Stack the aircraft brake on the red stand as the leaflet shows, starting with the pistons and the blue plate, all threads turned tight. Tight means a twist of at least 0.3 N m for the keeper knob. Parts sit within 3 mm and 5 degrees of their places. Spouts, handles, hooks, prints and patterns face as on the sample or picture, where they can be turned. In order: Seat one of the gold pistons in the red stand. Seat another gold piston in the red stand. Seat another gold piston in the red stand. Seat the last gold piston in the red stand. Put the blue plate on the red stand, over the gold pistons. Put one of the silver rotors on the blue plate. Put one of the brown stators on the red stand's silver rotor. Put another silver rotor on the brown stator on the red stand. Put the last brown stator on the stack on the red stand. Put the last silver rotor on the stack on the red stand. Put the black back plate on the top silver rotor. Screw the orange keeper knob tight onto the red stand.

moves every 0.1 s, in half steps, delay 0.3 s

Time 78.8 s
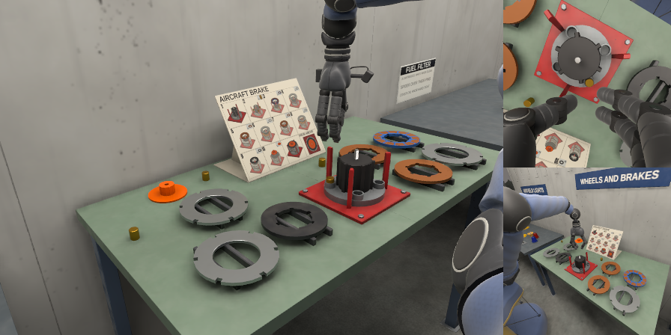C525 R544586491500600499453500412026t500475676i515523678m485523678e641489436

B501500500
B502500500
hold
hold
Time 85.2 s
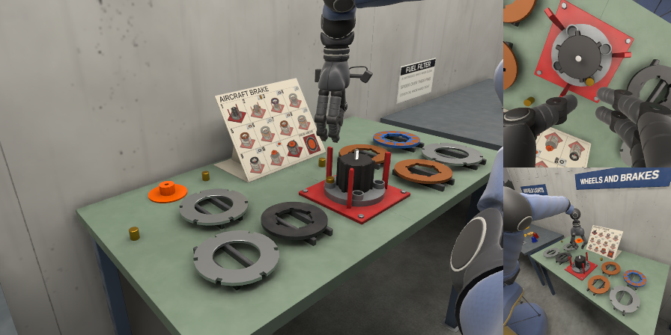C525 R544586491500600499453500412026t500475676i515523678m485523678e641489436

hold
hold
hold
hold
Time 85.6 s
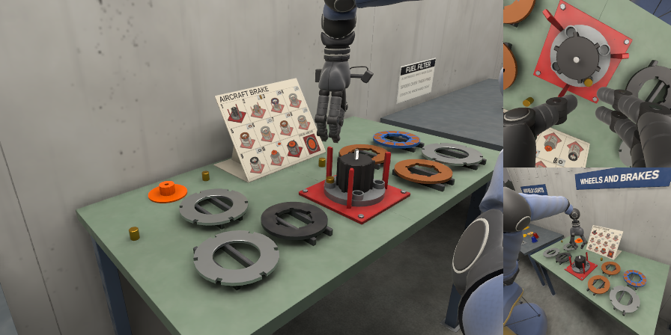C525 R544586490500600499453500411026t500475676i515523678m485523678e641489436

B502500500
B503500500
hold
hold
hold
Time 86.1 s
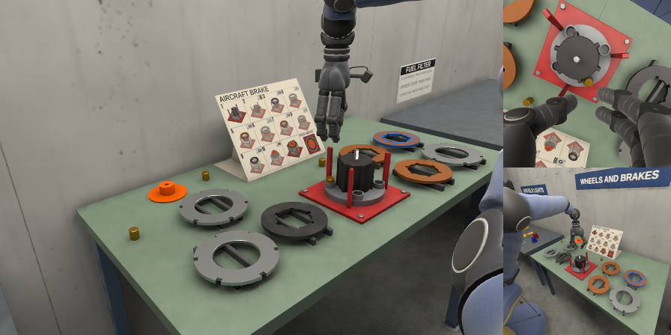C525 R544586490500600500453500411026t500475676i515523678m485523678e641489436

hold
B498501500
B497502500
hold
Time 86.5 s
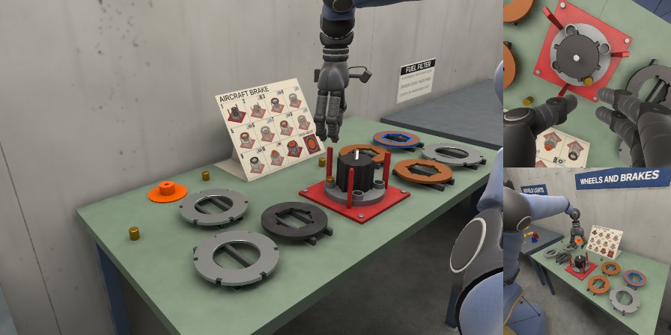C525 R543586491500600499453500412026t500475676i515523678m485523678e640489436

hold
hold
hold
hold
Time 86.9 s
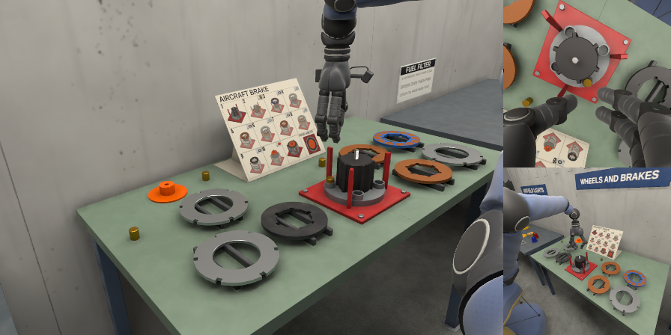C525 R544586490500600500453500411026t500475676i515523678m485523678e641489435

hold
B501499500
B503498499
B504497499
hold
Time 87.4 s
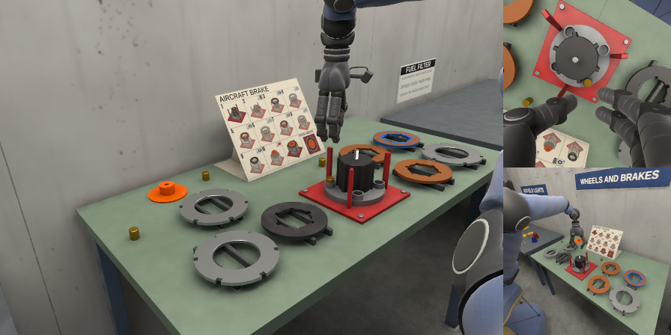C525 R544586490500600499453500411026t500475676i515523678m485523678e641489435

hold
hold
hold
hold
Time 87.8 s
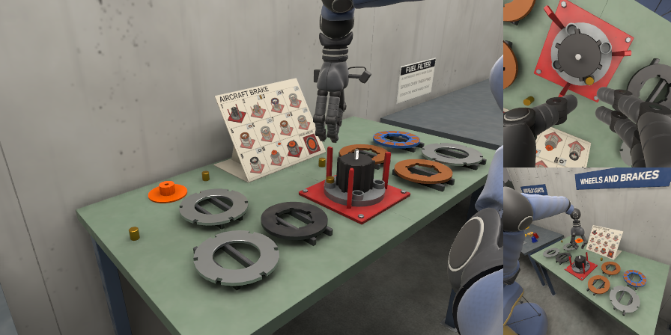C525 R543587491500600499453500412026t500475676i515523678m485523678e640489437

hold
B498501500
B496501500
B496501500
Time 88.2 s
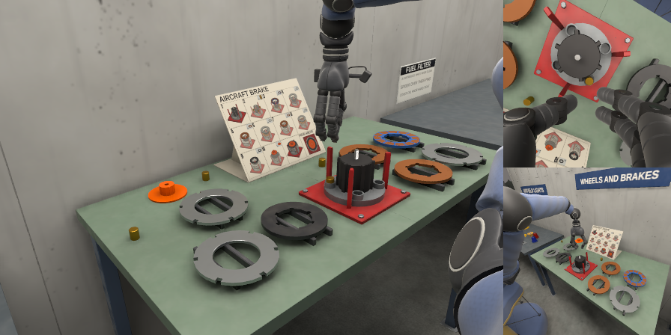C525 R543586491500600499453500412026t500475676i515523678m485523678e640489436

hold
hold
hold
hold
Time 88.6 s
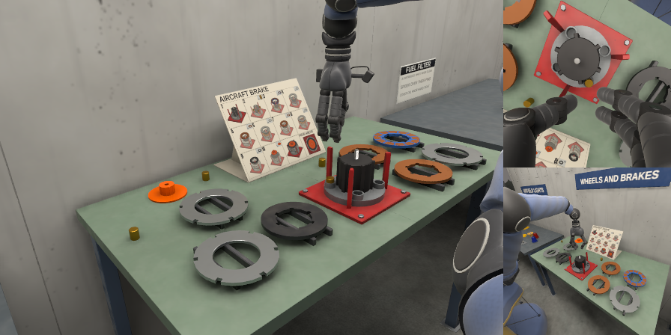C525 R545586490500600500453500412026t500475676i515523678m485523678e641489436

B500500499
hold
hold
hold
